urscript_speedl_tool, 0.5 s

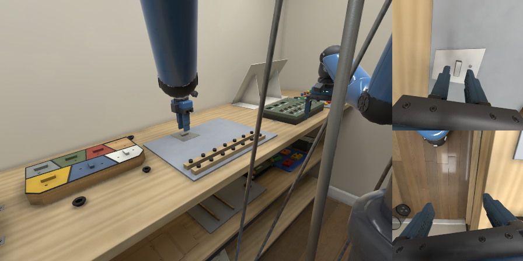R 471 275 731, 0 100 0, -78 0 62, 94. L -74 313 820, 0 100 0, 63 0 -77, 30. Base. Camera 364, -2 38 93, 100 6 0

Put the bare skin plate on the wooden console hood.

speedl(in_tool([0.000, 0.000, 0.000, 0.00, 0.00, 0.00]), a=5) # right
rq_move(0) # right
speedl(in_tool([-0.001, 0.000, 0.017, 0.00, 0.00, 0.00]), a=5) # left
rq_move(173) # left
set_base([0.000, 0.000, 0.000])
